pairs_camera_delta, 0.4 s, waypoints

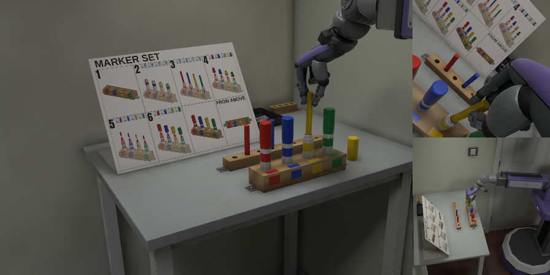R 230 -84 953, 5 94 33, -56 -25 79, 6, tips 15 36 122, 24 57 121, 6 57 123, -8 30 72, -18 32 65. Base. Camera 425, -5 -94 -33

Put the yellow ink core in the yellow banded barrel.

position x=+1 y=+7 z=+3 grip=-6 thumb thumb_x=+1 thumb_y=+3 thumb_z=-1 index index_x=+0 index_y=-2 index_z=-1 middle middle_x=+0 middle_y=-1 middle_z=-1 ring ring_x=+0 ring_y=+0 ring_z=-1 little little_x=+1 little_y=+0 little_z=+1 | base forward=+0 left=+0 turn_left=+0.0
